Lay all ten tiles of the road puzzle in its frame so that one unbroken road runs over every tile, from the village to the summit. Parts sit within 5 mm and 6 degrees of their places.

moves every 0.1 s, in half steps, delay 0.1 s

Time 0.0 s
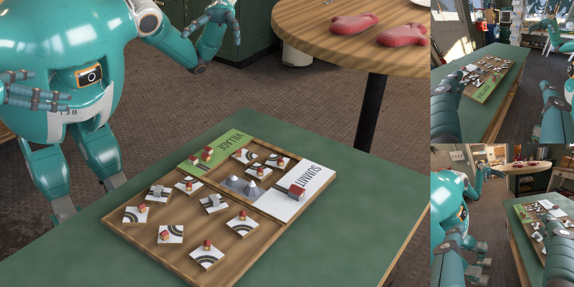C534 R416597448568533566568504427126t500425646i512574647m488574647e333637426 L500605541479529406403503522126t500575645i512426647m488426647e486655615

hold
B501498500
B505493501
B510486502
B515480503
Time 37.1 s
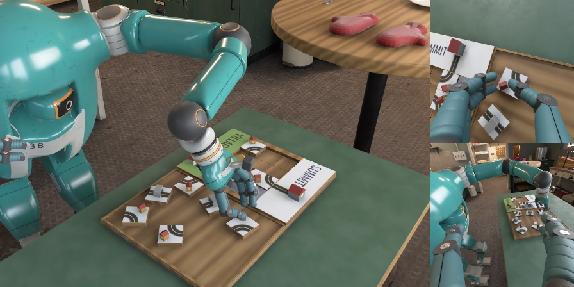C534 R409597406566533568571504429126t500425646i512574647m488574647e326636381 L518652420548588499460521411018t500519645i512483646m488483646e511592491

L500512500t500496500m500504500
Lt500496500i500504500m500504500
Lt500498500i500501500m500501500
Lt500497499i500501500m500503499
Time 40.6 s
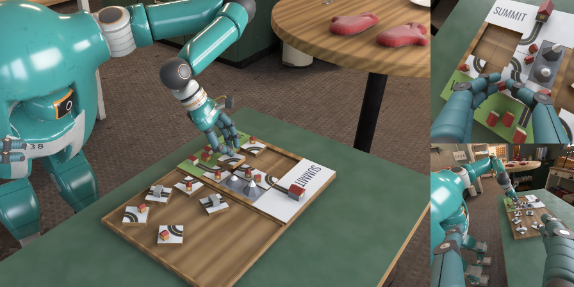C534 R409597406566533568571504429126t500425646i512574647m488574647e326637381 L512651473556583497474514404007t500513645i512490645m488487647e517585536

L499510502
L495504504
L498502501503500503500
L501504498505500509500
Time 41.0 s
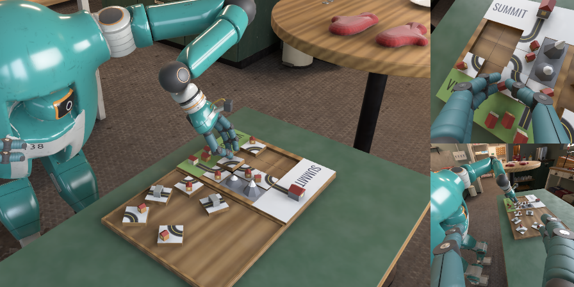C534 R409597406566533568571504429126t500425646i512574647m488574647e326637381 L512653473556583497474514404007t500513645i512490645m488487647e517585536

L503504495507500510500
L500504494507500510500
L500506494506500507500
L501506496
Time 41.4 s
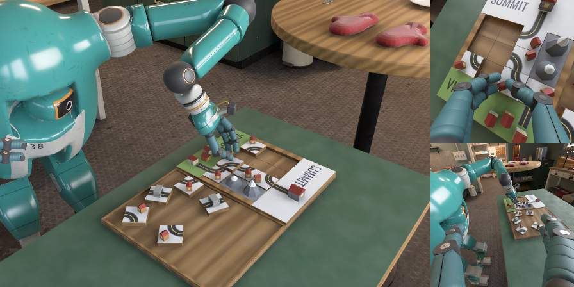C534 R409597406566533568571504429126t500425646i512574647m488574647e326637381 L512654472550587501473517405007t500513645i512490645m488487647e517585535

L500506500
Lt500499499m500505498
hold
hold
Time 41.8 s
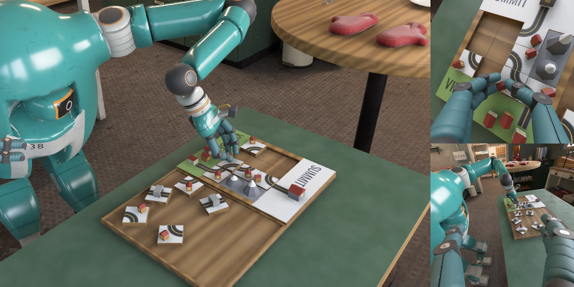C534 R409597406566533568571504429126t500425646i512574647m488574647e326637381 L512655472549587503473518405007t500512645i512490645m488486647e517586535

Lt500499500m500503499
L499502498t500499500m500500501
Lt500501500i500498500m500498500
L502500499t500503500i500497500m500497500
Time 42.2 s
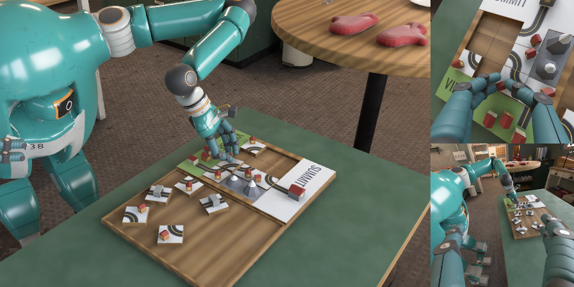C534 R409597406566533568571504429126t500425646i512574647m488574647e326637381 L512655472549587503473518405008t500512645i512490645m488484647e517586534

L502492499t500504500i500496500m500497499
L500484500
L493476496t500503500m500499500
L484470488500502500500t500505500i500494501m500497500
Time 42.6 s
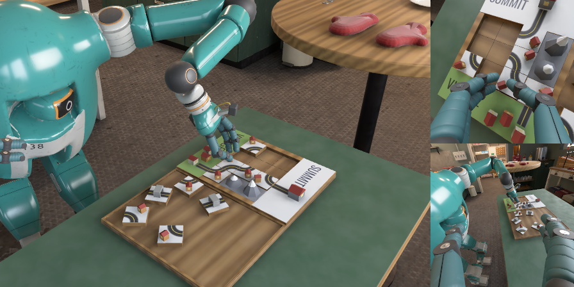C534 R409597406566533568571504429126t500425646i512574647m488574647e326637381 L512653472549587503473518405015t500516645i512486645m488482646e517585535

L460470470498506501500t500508500i500491501m500495500
L436476450499508502500m500495500e504500428
L417486434499510502500i500495501e501502394
L406496425499512502500
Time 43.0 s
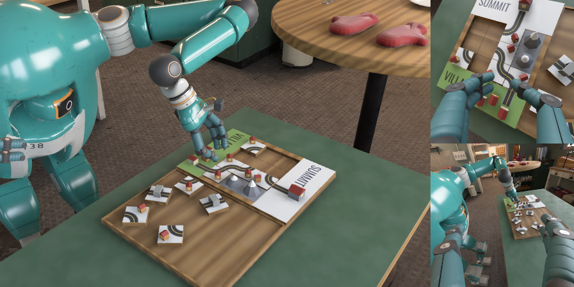C534 R409597406566533568571504429126t500425646i512574647m488574647e326636381 L499647462548588499468516407029t500524645i512478646m488477647e517584520

L399502423499514502500i500498500e478514365
L401506422499514504500t500501501i500499500e465490371
L411510430499512504500e457474387
L425512442497510503500e458482410
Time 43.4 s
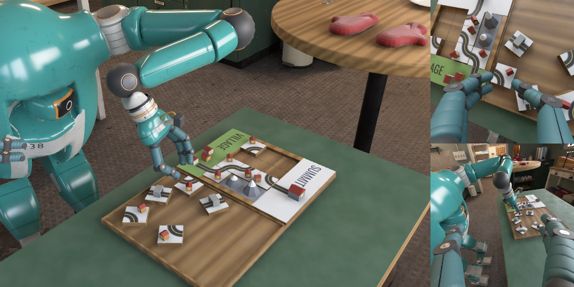C534 R409597406566533568571504429126t500425646i512574647m488574647e326636381 L478648445546589493458515410031t500525646i512476647m488476647e511583492

L450512462
L476508480
L492504494
L498502499
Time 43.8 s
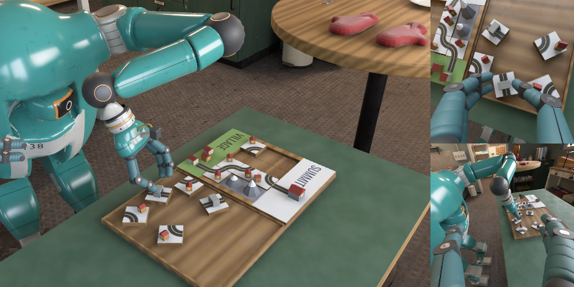C534 R409597406566533568571504429126t500425646i512574647m488574647e326636381 L471650440545589491456514411032t500525646i512476647m488476647e507583484

L500500500500502500500
hold
hold
L500506500
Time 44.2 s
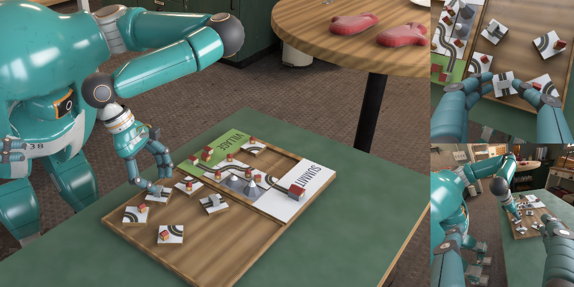C534 R409597406566533568571504429126t500425646i512574647m488574647e326637381 L471650439545589491455514412032t500525646i512476647m488476647e506584484

L501512498501502502500
L501520498
L502522499500502500500t500495500i500504500m500504500
L500518500t500494500i500505500m500505500
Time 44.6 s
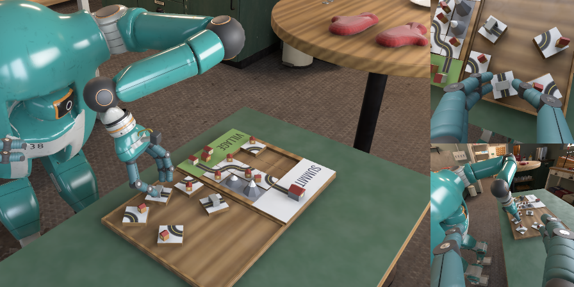C534 R409597406566533568571504429126t500425646i512574647m488574647e326637381 L471653439544589491454514412031t500525646i512477647m488476647e507585484

L500512500t500494500i500505500m500505500
Lt500498499i500501500m500501500
Lt500495498i500503499m500504499
hold
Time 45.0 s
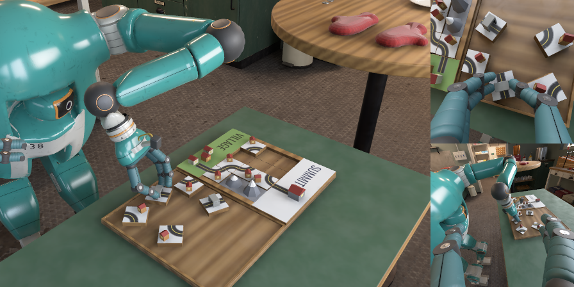C534 R409597406566533568571504429126t500425646i512574647m488574647e326637381 L471655439544589491454514412021t500519645i512481646m488480647e507587484

hold
L500492500
L500482500m500505499
L502472499
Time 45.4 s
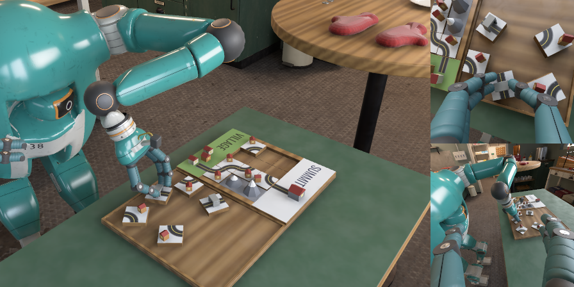C534 R409597406566533568571504429126t500425646i512574647m488574647e326637381 L471653439544589491454514412019t500518645i512483646m488480647e507586484

L507464502
L522462512500504500500
L543466527500510500500
L574478547500516500500
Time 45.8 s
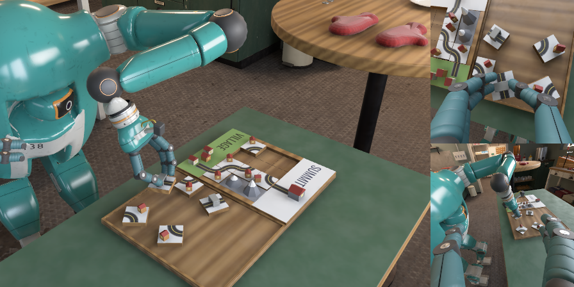C534 R409597406566533568571504429126t500425646i512574647m488574647e326637381 L476646442544589489451514414019t500518645i512483646m488480647e510581492

L599488561500520500500e542482646
L612496570500522500500e531482672
L616498571500524500500e510484680
L618500572500524500500
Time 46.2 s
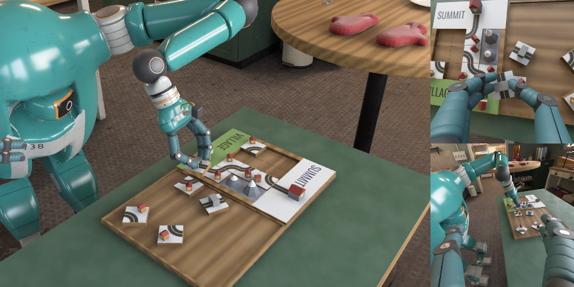C534 R409597406566533568571504429126t500425646i512574647m488574647e326637381 L499644456542589482438514423019t500518645i512483646m488480647e516578527

L618504572500524500500
L618510572499524498500
L617514568499524498500
L605518561501522498500
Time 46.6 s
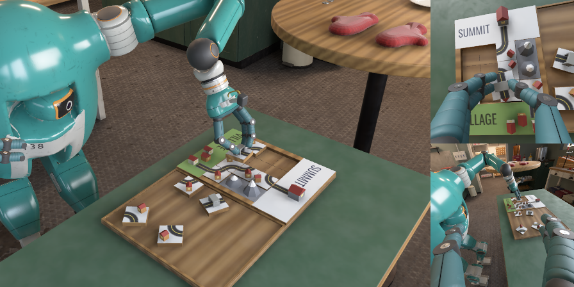C534 R409597406566533568571504429126t500425646i512574647m488574647e326637381 L521646470539589476427514433019t500518645i512483646m488480647e511577552

L590520553501518498500
L560518535500512500500
L530512518500506500500
L510506507
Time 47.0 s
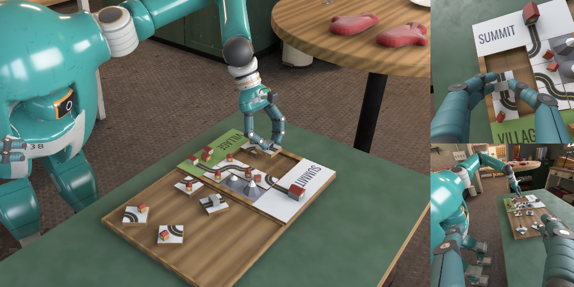C534 R409597406566533568571504429126t500425646i512574647m488574647e326637381 L538650479536589472420515442019t500518645i512483646m488480647e504575565

L502502501
hold
hold
hold
L499502498502500499500
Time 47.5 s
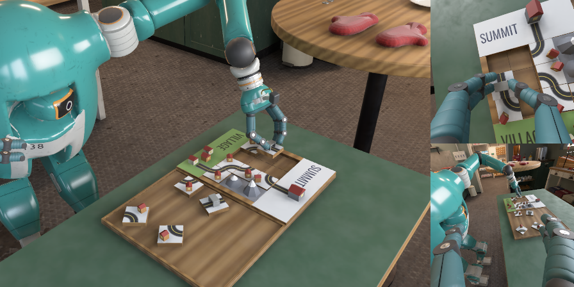C534 R409597406566533568571504429126t500425646i512574647m488574647e326637381 L539650480536589472419515443019t500518645i512483646m488480647e504575566

L499504496504500499500
L499508498
L500510500502498499500
L501510502
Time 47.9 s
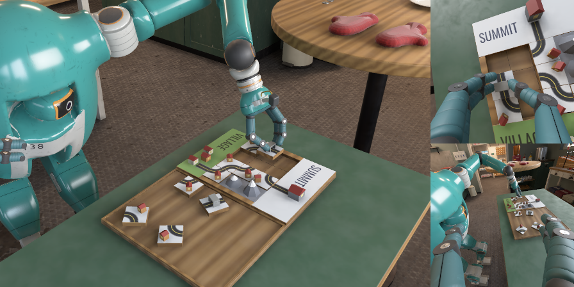C534 R409597406566533568571504429126t500425646i512574647m488574647e326637381 L538652480537589474420517443019t500518645i512483646m488480647e505576564

L499510502500500500500
L499510504
L500510506
L499510504
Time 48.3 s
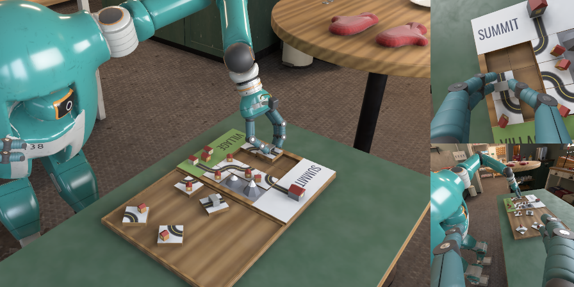C534 R409597406566533568571504429126t500425646i512574647m488574647e326637381 L538654480537589474420517443019t500518645i512483646m488480647e505576564

L501508502
L500506500
hold
hold
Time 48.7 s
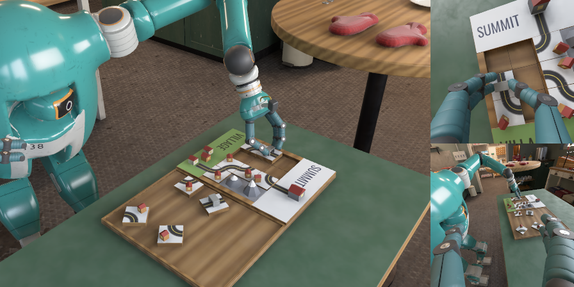C534 R409597406566533568571504429126t500425646i512574647m488574647e326637381 L538655481537589474420517443019t500518645i512483646m488480647e505576564

hold
Lt500499500m500503499
L500502500t500499500m500501500
Lt500501500i500498500m500498500
L500500500t500503500i500497500m500497500
L500492500t500504500i500495500m500496500
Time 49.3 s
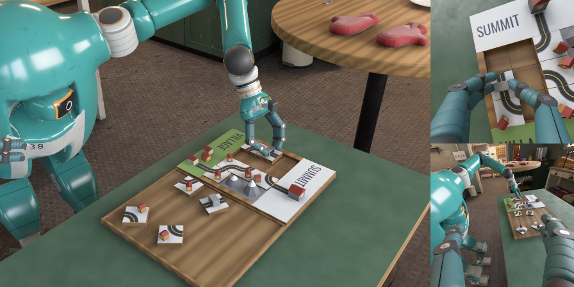C534 R409597406566533568571504429126t500425646i512574647m488574647e326637381 L538655481537589474420517443020t500519645i512483646m488480647e505576564

L499482498
L496472493t500503500
L487466483500502500500t500496500i500503501m500506499
L468464459500504500500i500503501
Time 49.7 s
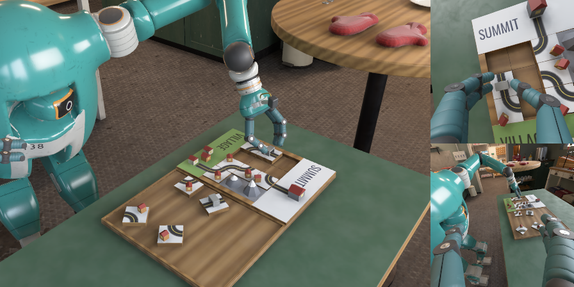C534 R409597406566533568571504429126t500425646i512574647m488574647e326637381 L538651480537589474420517443029t500523645i512478646m488476647e505575565

L446468434500506500500i500503501
L432478413501508498500t500498499i500502499e537506427
L422488404501508498500t500496499i500503499m500503499
L416494397501508498500t500500501i500501500m500501500
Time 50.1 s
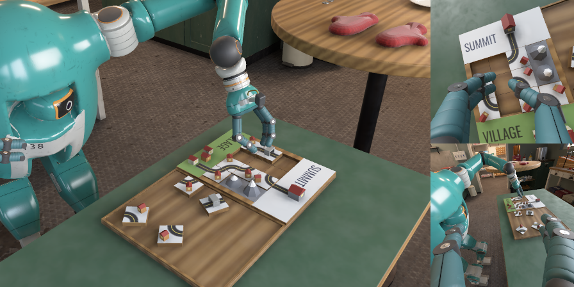C534 R409597406566533568571504429126t500425646i512574647m488574647e326637381 L528645467536589473418517446020t500519645i512482647m488482646e510576556

L414500398500508500500t500501501
L416500397499508498500
L419500398499508498500e508508367
L418502396499508498500e494502364
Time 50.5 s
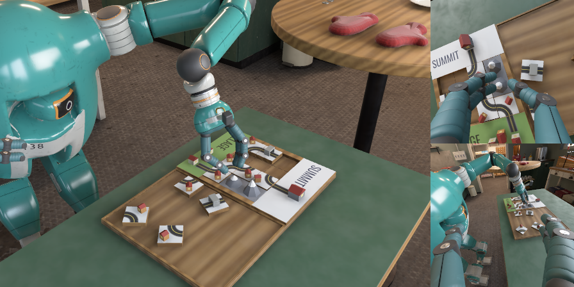C534 R409597406566533568571504429126t500425646i512574647m488574647e326637381 L510645445536589471415518451018t500518646i512482646m488483646e517580529

L416502397499508498500
L416508397500510500500
L419512398500510500500
L426516409499508498500
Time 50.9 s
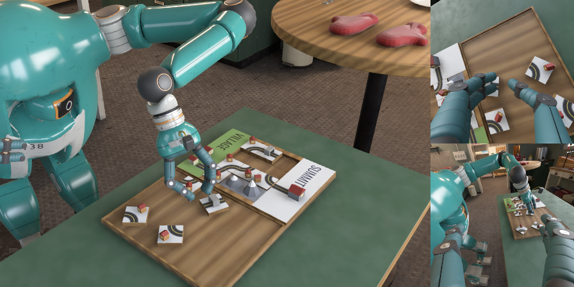C534 R409597406566533568571504429126t500425646i512574647m488574647e326637381 L492645422535588469412519456019t500518646i512482646m488483646e513581500

L437518424499506498500
L459516451
L478512475
L493506491500502500500e493498490
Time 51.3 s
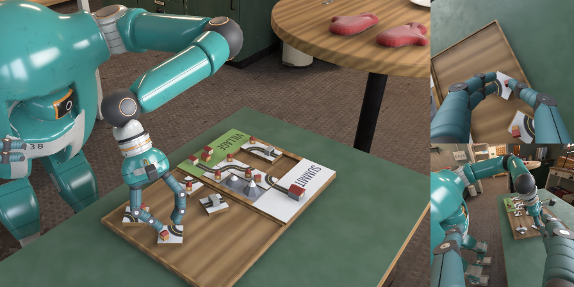C534 R409597406566533568571504429126t500425646i512574647m488574647e326637381 L478649406534588468411520460019t500518646i512482646m488483646e505585481

hold
hold
hold
hold
L500506500498500501500
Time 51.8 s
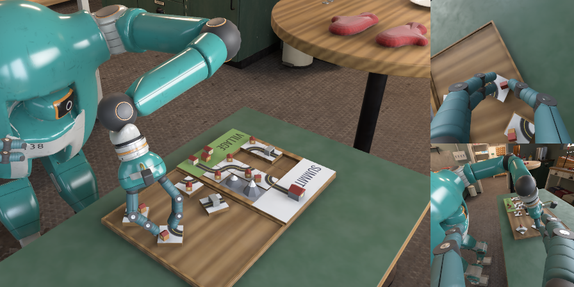C534 R409597406566533568571504429126t500425646i512574647m488574647e326637381 L477650405534588468410520461019t500518646i512482646m488483646e504585480

L500514500498502499500
L500520500
L498522501t500495500i500504500m500503500
L500518500i500505500m500504500
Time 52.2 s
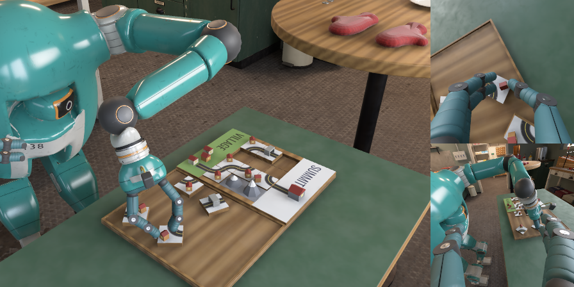C534 R409597406566533568571504429126t500425646i512574647m488574647e326637381 L477653405534588467410520462018t500518646i512483647m488483646e505587480

L500512500t500494500i500505500m500504500
Li500504500m500504500
Lt500498499i500501500m500501500
Lt500496498i500502499m500503499
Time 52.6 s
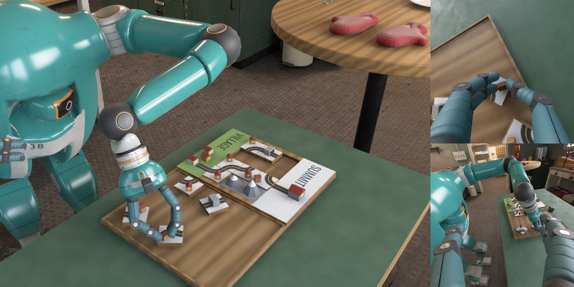C534 R409597406566533568571504429126t500425646i512574647m488574647e326637381 L477655405534588466410521461009t500513646i512488647m488486647e504588480

hold
Lt500495498i500503499m500505498
Lt500496499
hold
L500492500
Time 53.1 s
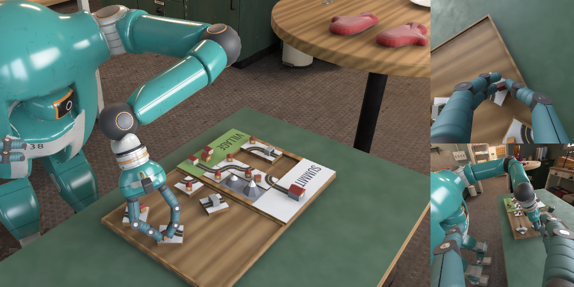C534 R409597406566533568571504429126t500425646i512574647m488574647e326637381 L477655405534588467410521462006t500512645i512491645m488486646e504588480

L500482500
L500472500
L504464505500502500500
L512462521500506500500
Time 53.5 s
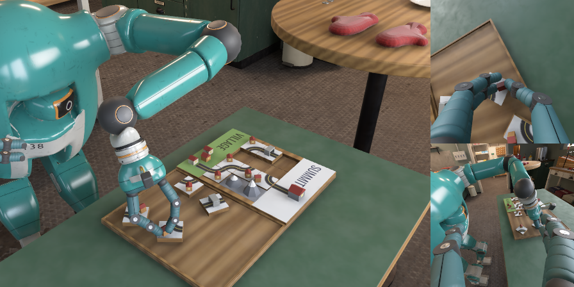C534 R409597406566533568571504429126t500425646i512574647m488574647e326637381 L477651405534588466410521462006t500512645i512491645m488486647e505587480

L523464543502512499500
L540476574504520501500
L553486599506526500500e548478624
L560496614506530500500e542482648
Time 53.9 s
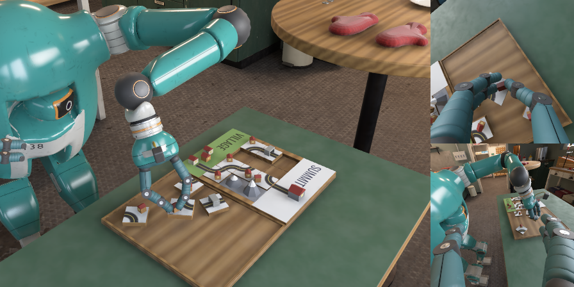C534 R409597406566533568571504429126t500425646i512574647m488574647e326637381 L484644417530588464406521473006t500512645i512491645m488486647e510582492

L561500618506532500500e529486660
L563506617506532500500e512490667
L564498615504532499500e490482669
L565500617505532496500
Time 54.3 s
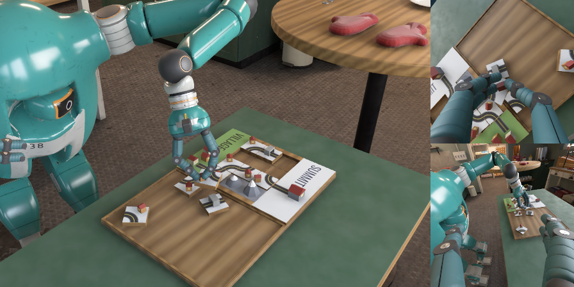C534 R409597406566533568571504429126t500425646i512574647m488574647e326637381 L499644445521590461403523499006t500512645i512491645m488486647e516578535

L563500617505532496500
L564502613506532498500
L559504606506530498500
L549510584503524497500
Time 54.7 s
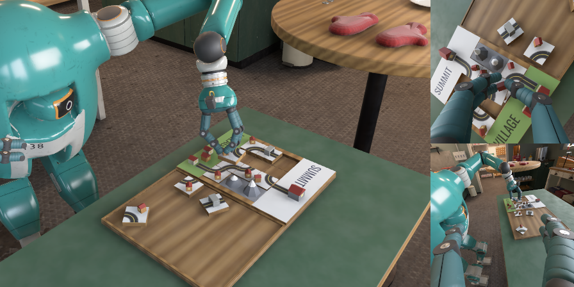C534 R409597406566533568571504429126t500425646i512574647m488574647e326637381 L512645470514591461406524522006t500512645i512491645m488486647e504574565

L533516557503516497500
L519520530
L507520510502504499500
L501518502
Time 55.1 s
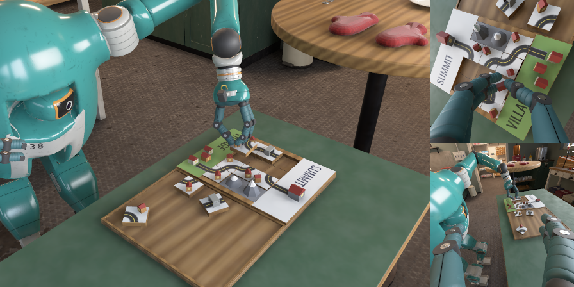C534 R409597406566533568571504429126t500425646i512574647m488574647e326637381 L516648478512591461408525530006t500512645i512491645m488486647e500573571

L500514500
hold
hold
hold
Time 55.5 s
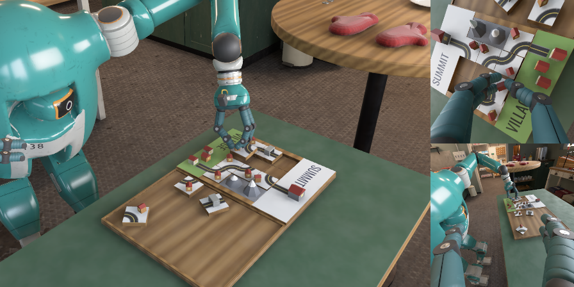C534 R409597406566533568571504429126t500425646i512574647m488574647e326637381 L516650478512591461408525530006t500512645i512491645m488486647e500573571

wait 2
L498504499501500496500
L496510499502500493500
L496512499
L498512501
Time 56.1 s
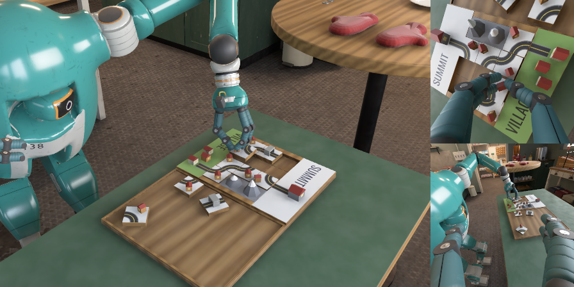C534 R409597406566533568571504429126t500425646i512574647m488574647e326637381 L516652478515591462409527531006t500512645i512491645m488486647e501574570

L499508498
L497504497
L499504498497500503500
L501504502491500507500
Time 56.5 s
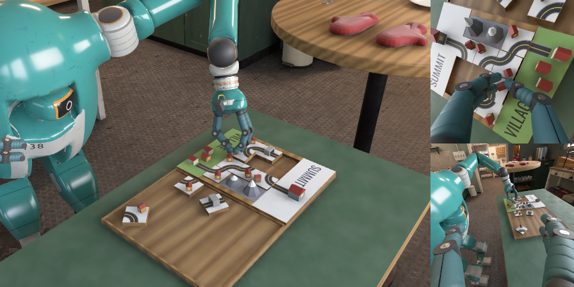C534 R409597406566533568571504429126t500425646i512574647m488574647e326637381 L515653477514591461409527531006t500512645i512491645m488486647e501574569

L500504506490498507500
L500506506491498507500
L499508504493500506500
L501508504
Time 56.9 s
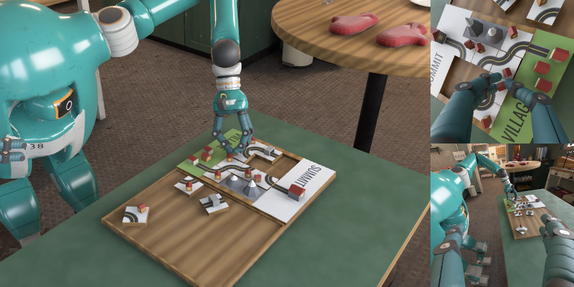C534 R409597406566533568571504429126t500425646i512574647m488574647e326637381 L515654478510589456407524528006t500512645i512491645m488486647e499573572

hold
hold
hold
L500502500t500499500m500503499
Lt500501500m500501500
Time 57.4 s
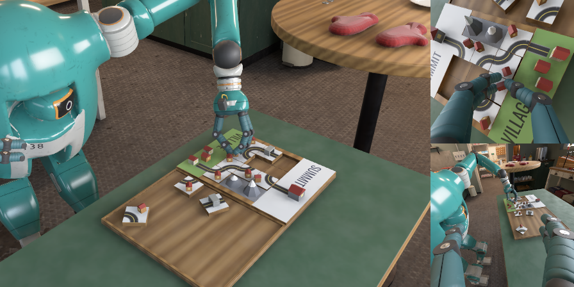C534 R409597406566533568571504429126t500425646i512574647m488574647e326637381 L515655478509589455407524528006t500512645i512491645m488486647e499573572

Lt500502500i500498500m500499500
L500500500t500503500i500497500m500497500
L500492500t500504500i500495500m500496500
L499484498m500496500
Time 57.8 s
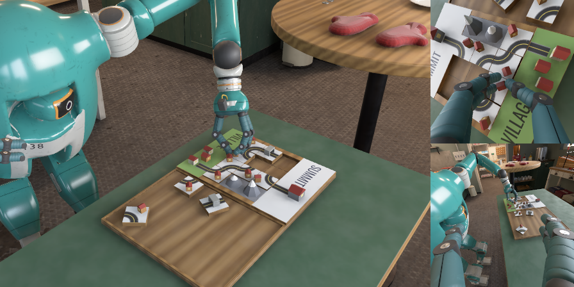C534 R409597406566533568571504429126t500425646i512574647m488574647e326637381 L515655478509589455407524528010t500514646i512490645m488484647e499573572

L494474493500498500500t500503500i500496501m500499500
L485470485500494500500t500502500i500496501m500501500
L465470464498488501500
L442476442499480502500
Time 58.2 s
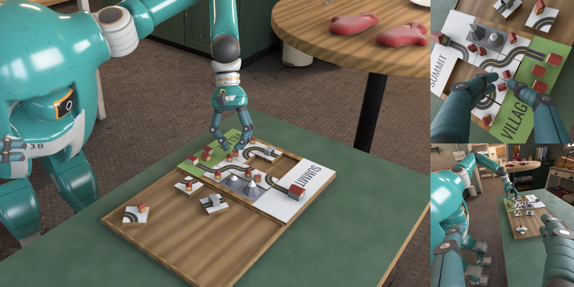C534 R409597406566533568571504429126t500425646i512574647m488574647e326637381 L514650477510589455407524526017t500518646i512485646m488481647e499573572

L422486423501472502500
L412494411501468502500e571520376
L409498407499466502500i500499500e565518342
L409498407498466501500e553524321
